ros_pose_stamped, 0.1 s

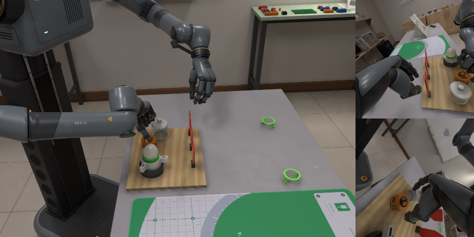R 400 2 839, 27 23 -94, -53 85 6, 43, tips 17 5 123, 27 87 125, 6 44 75, -13 40 66. L 503 152 906, -14 -29 -94, -81 59 -6, 22, tips 17 -27 124, 25 -66 125, 6 -66 125, -13 -41 67. Camera 888 -680 1426, -40 73 -55, 89 46 -4
right_pose: {position: {x: 0.4003, y: 0.0016, z: 0.8389}, orientation: {x: -0.268, y: 0.947, z: 0.075, w: 0.162}}
right_gripper: {position: 0.0435}
right_thumb: {thumb_x: 0.0167, thumb_y: 0.0053, thumb_z: 0.1235}
right_index: {index_x: 0.0272, index_y: 0.0868, index_z: 0.1250}
right_middle: {middle_x: 0.0056, middle_y: 0.0438, middle_z: 0.0747}
right_ring: {ring_x: -0.0131, ring_y: 0.0402, ring_z: 0.0664}
left_pose: {position: {x: 0.5034, y: 0.1519, z: 0.9062}, orientation: {x: 0.444, y: -0.880, z: 0.101, w: 0.132}}
left_gripper: {position: 0.0221}
left_thumb: {thumb_x: 0.0169, thumb_y: -0.0274, thumb_z: 0.1235}
left_index: {index_x: 0.0252, index_y: -0.0660, index_z: 0.1249}
left_middle: {middle_x: 0.0056, middle_y: -0.0660, middle_z: 0.1246}
left_ring: {ring_x: -0.0131, ring_y: -0.0405, ring_z: 0.0667}

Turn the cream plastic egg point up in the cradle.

right_pose: {position: {x: 0.4002, y: 0.0015, z: 0.8390}, orientation: {x: -0.268, y: 0.947, z: 0.075, w: 0.162}}
right_thumb: {thumb_x: 0.0169, thumb_y: 0.0054, thumb_z: 0.1235}
right_index: {index_x: 0.0277, index_y: 0.0870, index_z: 0.1250}
right_middle: {middle_x: 0.0056, middle_y: 0.0438, middle_z: 0.0742}
right_ring: {ring_x: -0.0133, ring_y: 0.0401, ring_z: 0.0662}
left_pose: {position: {x: 0.5043, y: 0.1588, z: 0.9031}, orientation: {x: 0.460, y: -0.871, z: 0.100, w: 0.139}}
left_gripper: {position: 0.0223}
left_thumb: {thumb_x: 0.0169, thumb_y: -0.0271, thumb_z: 0.1236}
left_index: {index_x: 0.0253, index_y: -0.0659, index_z: 0.1246}
left_middle: {middle_x: 0.0056, middle_y: -0.0657, middle_z: 0.1243}
left_ring: {ring_x: -0.0132, ring_y: -0.0405, ring_z: 0.0668}
